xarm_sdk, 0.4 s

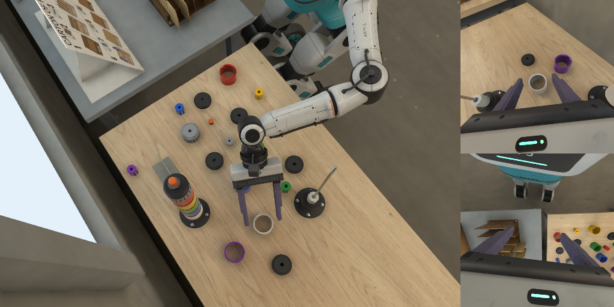R 300 53 298, 0 0 -100, 0 100 0, 128. L 519 679 73, 18 68 -71, 97 -26 0, 78. Base. Camera 632 824 1132, -10 -31 -94, -91 41 -4
right.set_servo_cartesian([300.1, 52.6, 297.8, 180.0, 0.0, -180.0])
right.set_gripper_position(850)
left.set_servo_cartesian([518.5, 678.8, 72.5, 180.0, -45.0, 75.0])
left.set_gripper_position(519)
base.move(0.0, 0.0, 0.0)

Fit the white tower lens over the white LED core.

right.set_servo_cartesian([300.2, 52.6, 297.5, 180.0, 0.0, -180.0])
left.set_servo_cartesian([520.4, 689.2, 47.4, 180.0, -45.1, 74.9])
base.move(0.1, 0.0, 0.0)
